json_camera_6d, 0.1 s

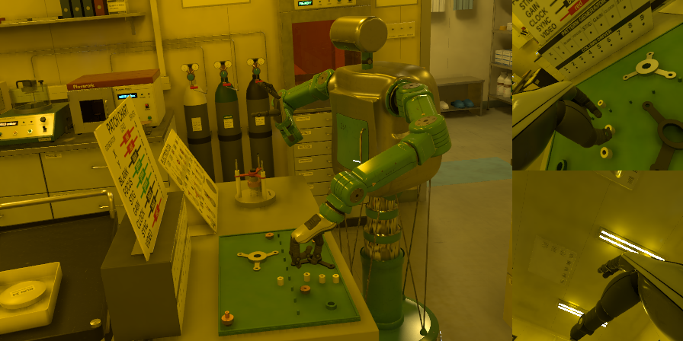R 7 -265 1938, -88 -16 -45, 26 -95 -16, 96, tips 15 -12 123, 21 106 124, 4 106 125. L 128 233 1317, 4 91 42, 95 -17 28, 14, tips 15 -26 125, 15 -68 125, 7 -43 74. Base. Camera 702, -8 -95 -31
{"right": {"position": [0.007, -0.265, 1.938], "rotation": [0.400, 0.257, -0.880, 0.260, -0.952, -0.161], "gripper": 0.096, "thumb": [0.015, -0.012, 0.123], "index": [0.021, 0.106, 0.124], "middle": [0.004, 0.106, 0.125]}, "left": {"position": [0.128, 0.233, 1.317], "rotation": [-0.322, -0.387, 0.864, 0.946, -0.170, 0.277], "gripper": 0.014, "thumb": [0.015, -0.026, 0.125], "index": [0.015, -0.068, 0.125], "middle": [0.007, -0.043, 0.074]}, "base": [0.000, 0.000, 0.000]}

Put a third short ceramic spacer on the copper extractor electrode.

{"right": {"position": [0.007, -0.265, 1.938], "rotation": [0.400, 0.257, -0.880, 0.260, -0.952, -0.160], "gripper": 0.096, "thumb": [0.015, -0.012, 0.123], "index": [0.021, 0.106, 0.124], "middle": [0.004, 0.106, 0.125]}, "left": {"position": [0.128, 0.234, 1.315], "rotation": [-0.330, -0.389, 0.860, 0.943, -0.175, 0.282], "gripper": 0.014, "thumb": [0.015, -0.027, 0.125], "index": [0.015, -0.068, 0.125], "middle": [0.007, -0.044, 0.074]}, "base": [0.000, 0.000, 0.000]}
